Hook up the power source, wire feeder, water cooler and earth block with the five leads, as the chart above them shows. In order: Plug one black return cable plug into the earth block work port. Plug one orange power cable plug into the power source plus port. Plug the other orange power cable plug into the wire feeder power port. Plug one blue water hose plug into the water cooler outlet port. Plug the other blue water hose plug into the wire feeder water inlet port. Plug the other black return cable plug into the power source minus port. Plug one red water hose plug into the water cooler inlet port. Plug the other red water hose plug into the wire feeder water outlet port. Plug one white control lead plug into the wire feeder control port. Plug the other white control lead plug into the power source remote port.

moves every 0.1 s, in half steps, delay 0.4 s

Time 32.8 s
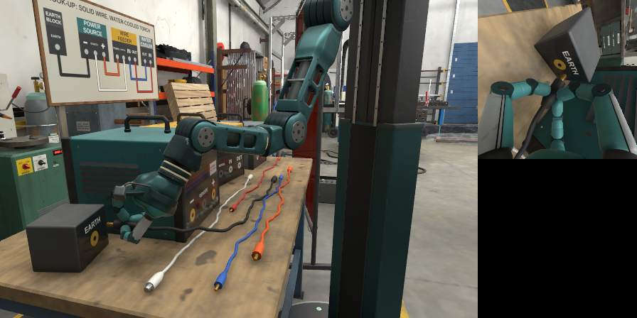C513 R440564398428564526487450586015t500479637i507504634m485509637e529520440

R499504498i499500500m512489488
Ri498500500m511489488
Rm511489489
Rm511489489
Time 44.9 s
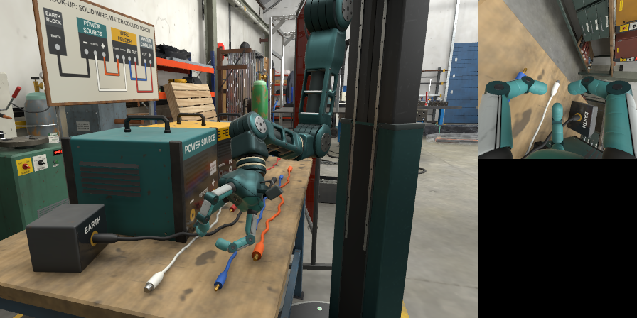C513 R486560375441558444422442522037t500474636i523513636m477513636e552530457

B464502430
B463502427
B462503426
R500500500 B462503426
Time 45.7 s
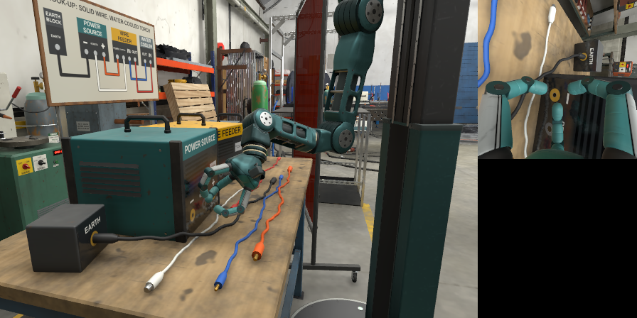C513 R483560422424558470436442550037t500474636i523513636m477513636e572530473

B484501470
R498502499 B491501483
R497502498
R497502498
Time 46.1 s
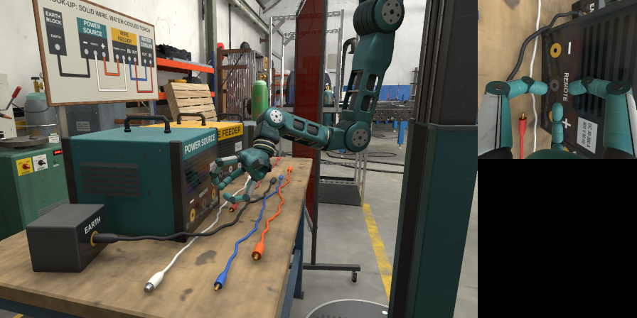C513 R488560443420558484446442560037t500474636i523513636m477513636e586530478

hold
hold
hold
R506496495500496500500 B500500500
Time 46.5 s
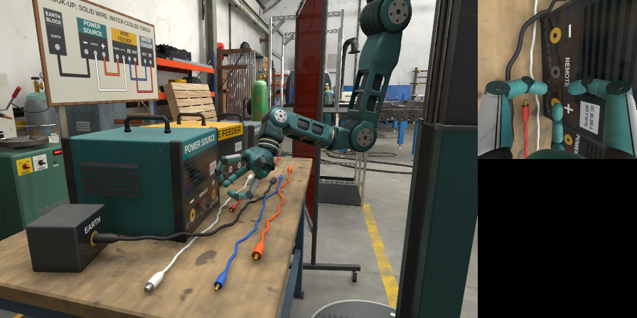C513 R490560448419558488449441563037t500474636i523513636m477513636e591530478

R508496486501492498500
R514492475504484495500
R521488466505478494500
R528486456505472494500
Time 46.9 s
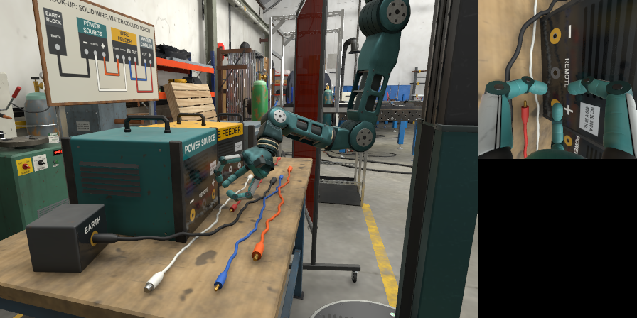C513 R490560448419558488448442562037t500474636i523513636m477513636e590530478

R531486448506466492500
R532490447506464492500
R532492447508464493500
R534496445510466493500
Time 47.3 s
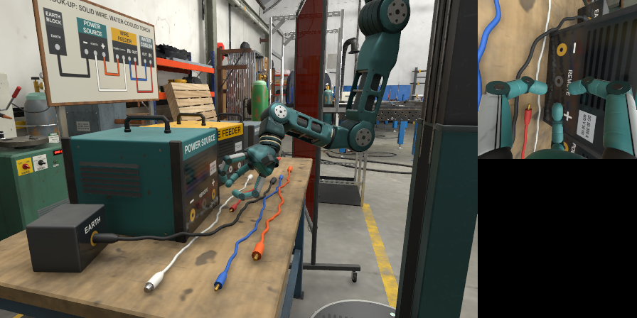C513 R494558441424561479438442553037t500474636i523513636m477513636e589529478

R532500444509466494500
R532508444509464494500
R534518445509464494500
R534530445509464494500
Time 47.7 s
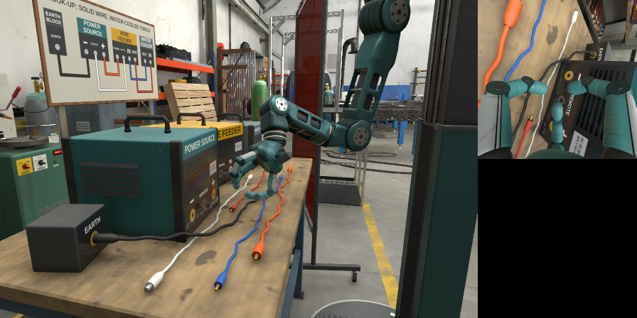C513 R501556429435566463424443531037t500474636i523513636m477513636e586528475

R531540446508466496500
R527544450508470499500
R524542461508474499500
R518530473506482499500
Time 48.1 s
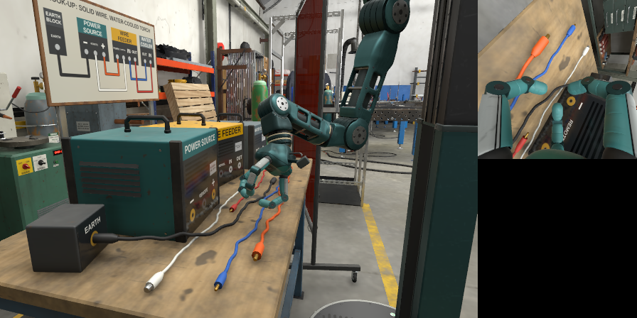C513 R509559416449572453417445506037t500474636i523513636m477513636e582527471

R510518483503490500500
R506508492
R502504497500498500500
hold
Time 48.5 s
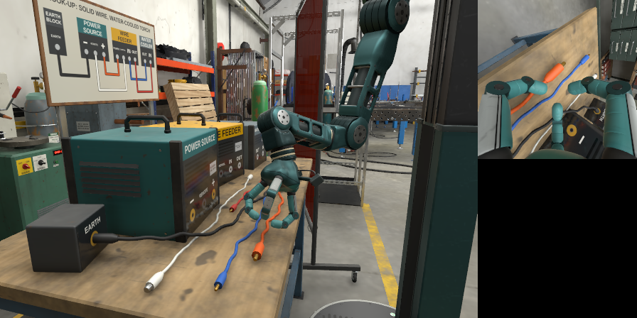C513 R515568406461576448417446484037t500474636i523513636m477513636e579526467

hold
hold
R495502496499500494500
R492506491497500488500
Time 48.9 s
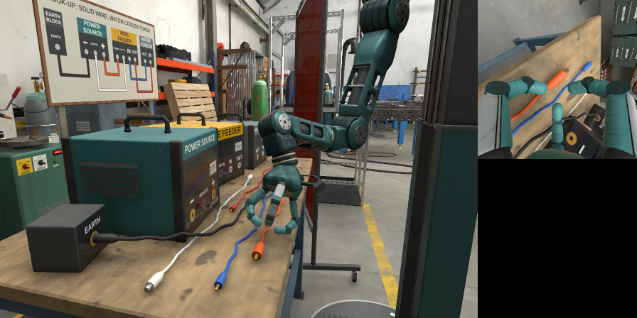C513 R516570404463576447418446481037t500474636i523513636m477513636e579525466

R486512482494498481500
R480518477492498474500
R478524476493500472500
R483528480494500475500
R490530487495500484500
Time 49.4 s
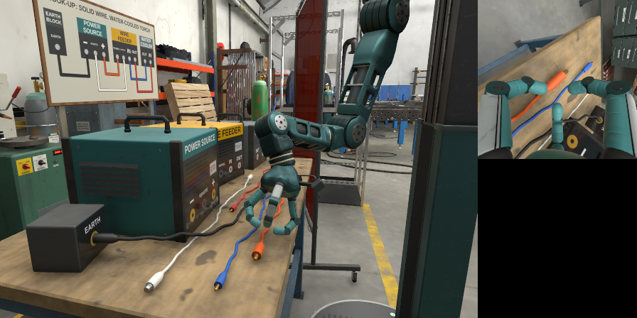C513 R515571403466577446415450482037t500474636i523513636m477513636e576524464

R495528494496500492500
R500522497
R500514500
R499512502
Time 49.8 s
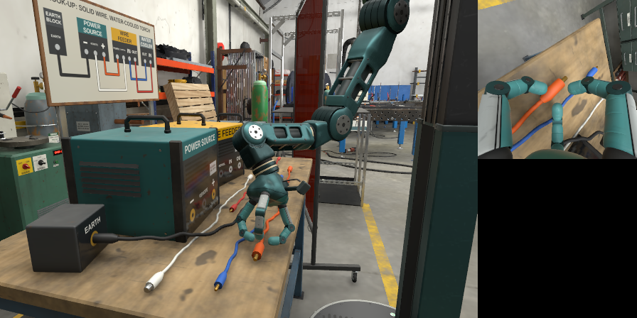C513 R511576398481579442407466483037t500474636i523513636m477513636e564517460

Rt500504500i496498500m504498500
hold
R500512500t500504501
Rt500503501i496498501m504498501
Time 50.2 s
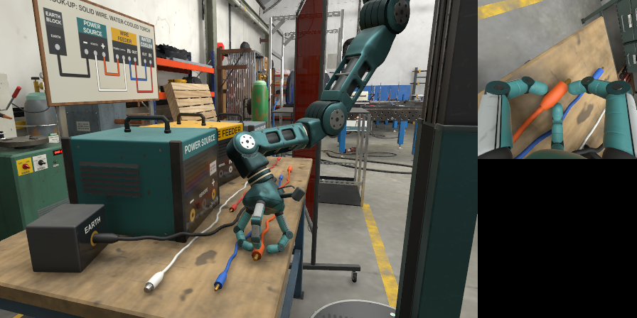C513 R511580397485578440406469484036t500474636i523513636m477513636e560514458

Rt500503501i496498501
Rt500503500i496498500m504498500
Rt500504500i499500500m504498500
Rt500500499i497498498m502499498
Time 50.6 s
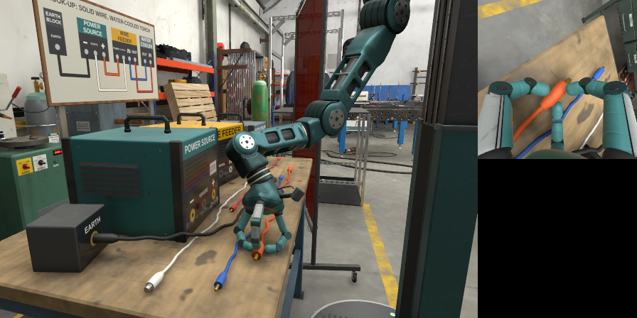C513 R511580397485579440406469484029t500478636i520512636m480511636e560514458

Rt500502498i495497497m504498497
Ri494496497m504498497
R503506500502498501500
R503500500504498505500m504498498
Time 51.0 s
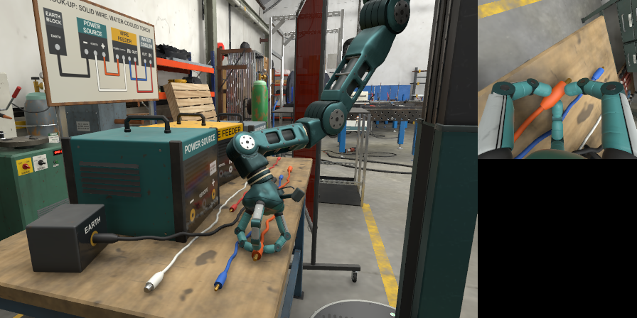C513 R511580397484578440406469484023t500481637i518511637m483510637e560514458

R503488500506500512500
R503472500507500520500i498498500
R504460501506500525500t500504498i498499500m506497497
R504456501508500526500t500505497m507496496
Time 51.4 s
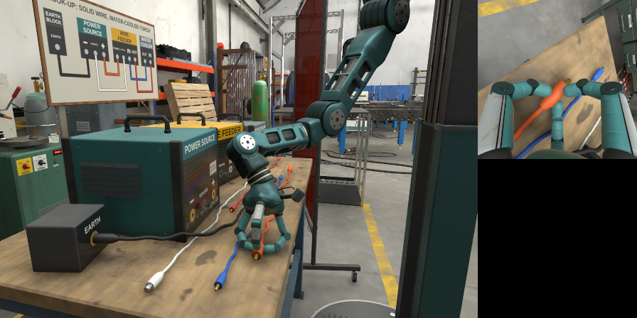C513 R511580397484578440407468483022t500481636i516509635m484509636e560515458

R503462500506500522500t500506497i497498500m507495496
R501474498504500515500t500506497i497498499m508495495
R500486500503500510500i496497498m509494494
Rt500507496i495497497m509493493
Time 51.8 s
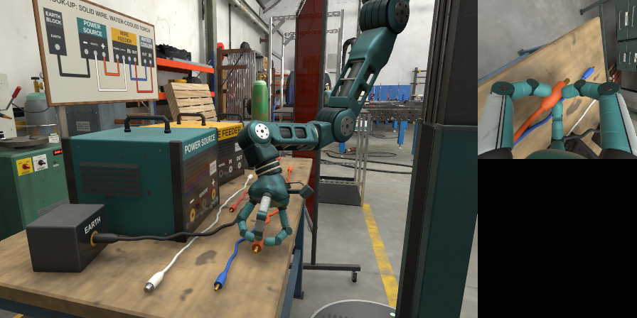C513 R511574397472578444413455481019t500481636i514508634m484509636e567519459

Rm510493493
Rt500508495i496497498m510492492
Rm511492492
R499498502500504500500t500509494m511492491
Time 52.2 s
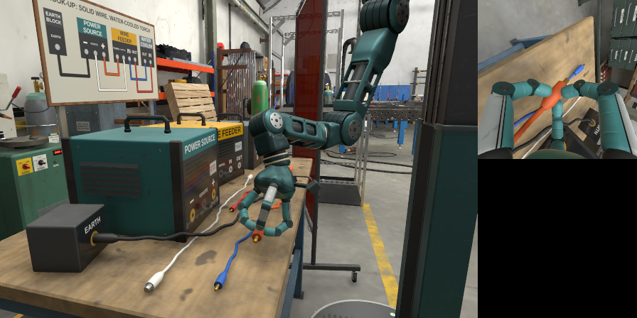C513 R511569397464576447418447480018t500481636i513507634m484509636e572522460

R498496506498508499500m511491491
R499492512500512497500i498498500m511491491
R497486520500520497500i498498500m510491491
R495482526497528498500i498498500m510491491
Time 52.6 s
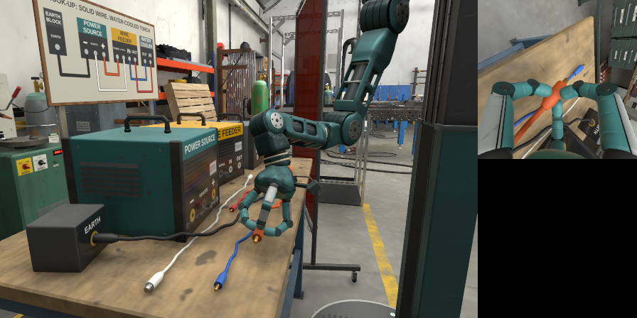C513 R511569397463576447418447480017t500481636i511507633m484509636e573522460

R494480531494534498500i498498500m510491491
R495478534494536498500i498498500m510490491
R495478534497538498500i498498500m510490491
R493476532497538498500i499498501m510490491
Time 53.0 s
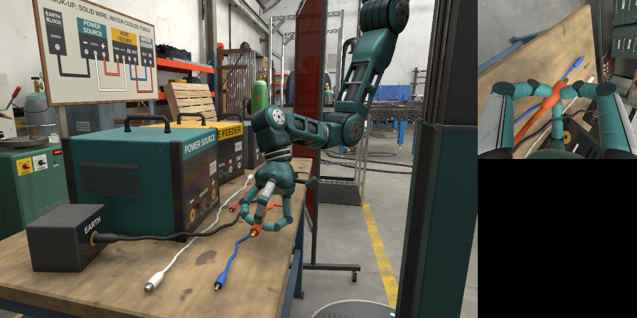C513 R510566401458576451415448491017t500481636i511507634m485509636e574523462

R493476532494538498500m510490491
R494480535493536500500i499498501m510489490
R492482537494536501500i499499501m510489490
R493486540494538501500i500499501m510489490
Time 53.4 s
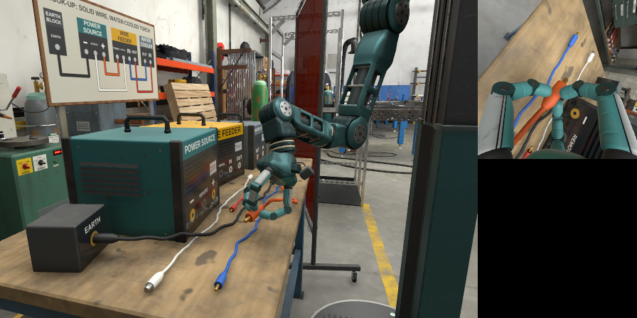C513 R508561408447576461415449517017t500481636i511507634m485509636e579525466

R492490544493538500500i500499501m510489490
R491496546493536500500t500509493i500499501m510489490
R490498547493536502500i500499501m510489489
R491500548493536502500i501499502m510489490
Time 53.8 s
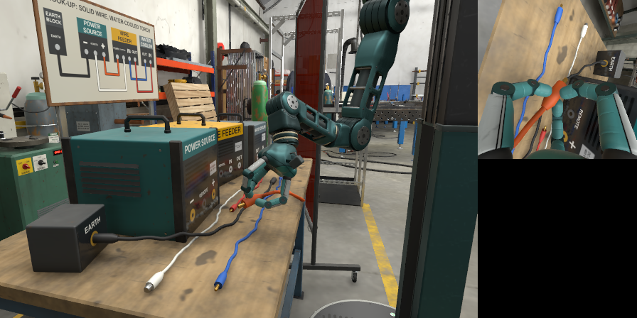C513 R507557416438574474423451542017t500481636i511507634m484509636e583527469

R490500550493536502500i501499502m510489490
R489500552493538502500i501499502m510488490
R489500552492538504500i500499501m510488489
R487502558491536506500i500499501m510488490
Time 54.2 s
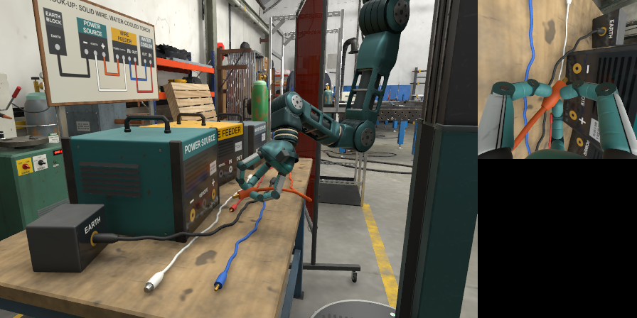C513 R504556427433573488439454564017t500481636i512507634m484509636e587529472

R485502566492536507500i500499500m510489489
R485506574492534507500i500499500m510489489
R482514574491530508500i500499500m510489489
R480524563494524508500i500499501m510489490
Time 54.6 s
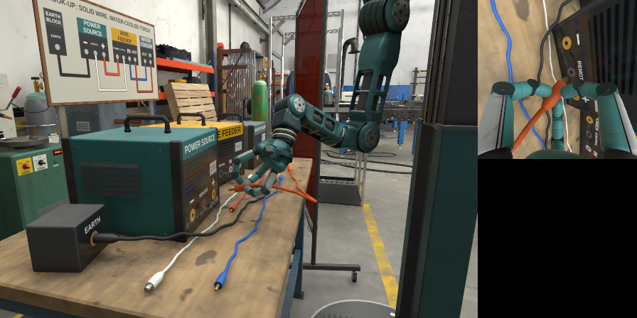C513 R502556437430572502458457580018t500481636i513507635m484509636e592530475

R481534546496516505500i500498501m510489490
R481540528498510503500i500498501m510489490
R482544514i500498501m510489490
R486536505i500498501m510489490
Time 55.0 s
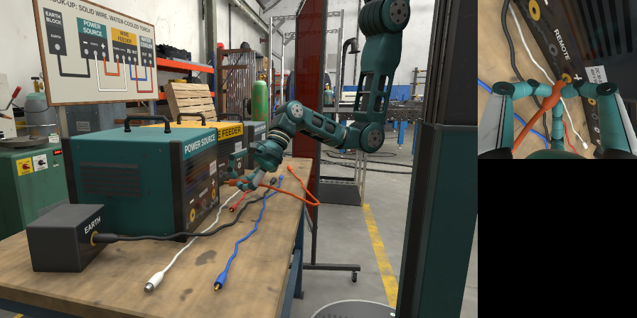C513 R498558455428568516484462591018t500481636i513507635m484509636e597530479

R492522501i500498501m510489490
R497512500t500508495i500499501m509490492
Rt500506496i501500501m507492493
R500502500i501500501m507492493
